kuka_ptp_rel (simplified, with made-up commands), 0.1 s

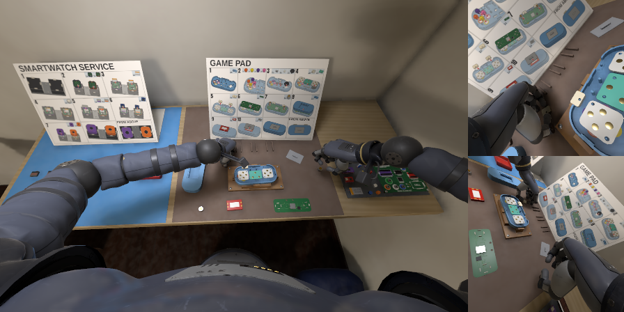R joints 41 73 -66 114 73 -37 -8, 447 -270 88, 0 0 -100, 69 72 0, 5, tips 18 32 106, 18 62 108, 6 43 74, -10 40 66, -22 39 59. L joints 45 30 -79 98 18 -60 60, 508 52 0, 0 0 -100, -95 30 0, 8, tips 18 -31 106, 18 -63 107, 6 -44 74, -10 -40 66, -21 -39 60. Torso joints 817. Base. Head 4 58. Camera 119 5 652, 53 4 -85, 7 -100 0

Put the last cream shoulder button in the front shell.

R: PTP_REL {A1 -0.03, A2 0.07, A3 -0.01, A4 -0.02, A5 0.12, A6 0.09, A7 -0.13}
R: GRIP(5.1)
L: PTP_REL {A1 0.01, A2 -0.06, A3 -0.01, A4 0.01, A5 -0.03, A6 -0.08, A7 0.02}
L: GRIP(7.7)
L: SET_ring({ring_x -1.1, ring_y 0.0, ring_z 0.2})
